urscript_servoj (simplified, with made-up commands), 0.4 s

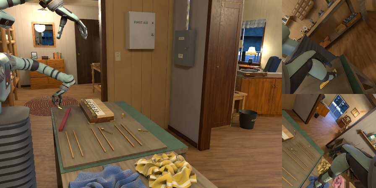R joints 28 133 3 92 155 -91 39, 379 -411 521, 0 0 -100, 100 0 0, 81, tips 13 -10 103, 18 89 104, 3 90 105. L joints 52 75 -67 92 147 -117 -100, 347 381 36, 0 0 -100, 96 28 0, 10, tips 13 -23 104, 13 -55 105, 5 -37 62. Torso joints 287. Base. Camera 256 -1380 506, 40 89 -23, 91 -40 1
right: servoj([0.4804, 2.3143, 0.0546, 1.6114, 2.6993, -1.5834, 0.6804])
right: rq_move(0)
right: set_thumb([0.013, -0.010, 0.103])
right: set_index([0.018, 0.089, 0.104])
right: set_middle([0.003, 0.090, 0.105])
left: servoj([0.8999, 1.3022, -1.1773, 1.5996, 2.5686, -2.0338, -1.7490])
left: rq_move(223)
left: set_thumb([0.013, -0.023, 0.104])
left: set_index([0.013, -0.055, 0.105])
left: set_middle([0.005, -0.037, 0.062])
set_torso([0.287])
set_base([0.000, 0.000, 0.0000])

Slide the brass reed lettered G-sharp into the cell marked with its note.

left: servoj([0.8847, 1.2805, -1.1737, 1.5684, 2.5412, -2.0242, -1.7708])
left: rq_move(221)
left: set_thumb([0.013, -0.022, 0.104])
left: set_index([0.013, -0.056, 0.105])
set_base([0.000, 0.000, -0.0001])
